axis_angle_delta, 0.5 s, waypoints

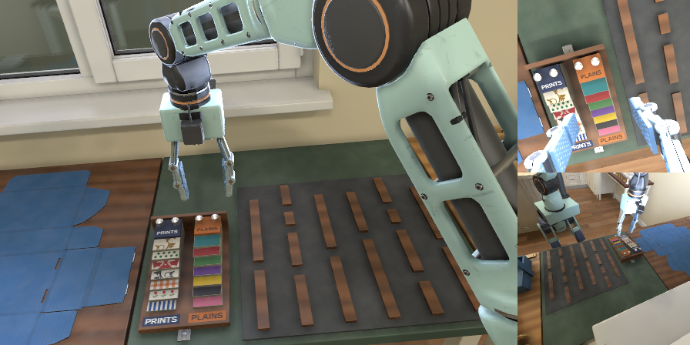R 573 177 212, 1 0 -100, -34 -94 0, 68. Camera -15 299 703, 73 -28 -62, -40 -91 -5

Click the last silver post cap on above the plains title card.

position: -0.2 0.1 0.0; rotation: -0.02 1.00 0.06 0.4
